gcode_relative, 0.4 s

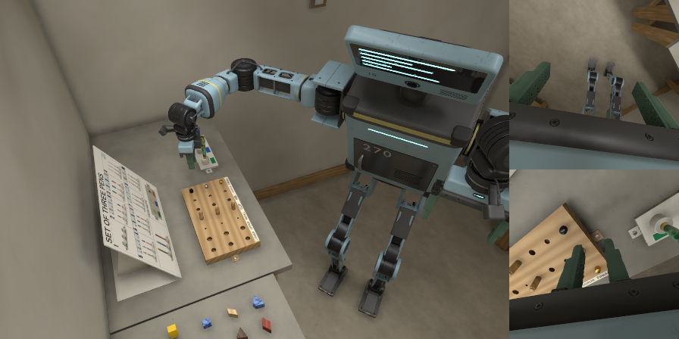R 379 -626 125, 0 0 -100, -85 -53 0, 27. L 483 193 413, 0 0 -100, 0 -100 0, 110. Base. Camera 1069 91 988, -61 -40 -68, -53 85 -2

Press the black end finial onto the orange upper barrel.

T1 G91 G1 X46.9 Y19.2 Z-46.9 A-0.2 B-0.1 C0.0 S26.7
